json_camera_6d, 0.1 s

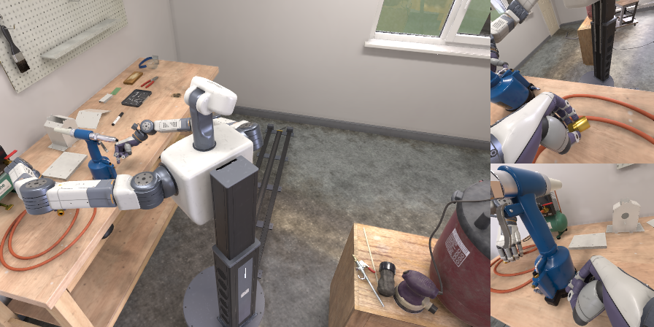R -621 -10 1560, -19 97 -13, -97 -17 17, 0, tips 21 44 80, 17 47 124, 6 44 74, -10 40 66, -22 38 59. L -783 187 1344, 1 93 37, -89 18 -42, 16, tips 13 -30 124, 22 -61 125, 3 -60 125, -12 -56 122, -28 -58 110. Base. Camera 1116, 1 -75 -66
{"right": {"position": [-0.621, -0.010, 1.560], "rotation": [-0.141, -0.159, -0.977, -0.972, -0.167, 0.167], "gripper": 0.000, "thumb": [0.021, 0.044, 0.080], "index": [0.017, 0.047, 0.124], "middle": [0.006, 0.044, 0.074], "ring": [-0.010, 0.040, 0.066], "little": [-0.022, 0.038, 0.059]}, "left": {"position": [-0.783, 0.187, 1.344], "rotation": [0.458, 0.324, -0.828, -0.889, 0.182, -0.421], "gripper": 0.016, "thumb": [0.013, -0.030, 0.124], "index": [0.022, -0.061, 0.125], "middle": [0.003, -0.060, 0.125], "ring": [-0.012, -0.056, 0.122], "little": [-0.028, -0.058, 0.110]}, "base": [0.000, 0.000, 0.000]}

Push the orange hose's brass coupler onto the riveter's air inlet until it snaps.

{"right": {"position": [-0.622, -0.005, 1.560], "rotation": [-0.142, -0.159, -0.977, -0.971, -0.167, 0.168], "gripper": 0.000, "thumb": [0.021, 0.044, 0.080], "index": [0.017, 0.048, 0.124], "middle": [0.006, 0.044, 0.074], "ring": [-0.010, 0.040, 0.066], "little": [-0.023, 0.038, 0.060]}, "left": {"position": [-0.773, 0.181, 1.349], "rotation": [0.605, 0.258, -0.753, -0.793, 0.276, -0.543], "gripper": 0.001, "thumb": [0.016, -0.063, 0.110], "index": [0.020, -0.043, 0.117], "middle": [0.005, -0.048, 0.119], "ring": [-0.012, -0.053, 0.121], "little": [-0.028, -0.058, 0.110]}, "base": [0.000, 0.000, 0.000]}
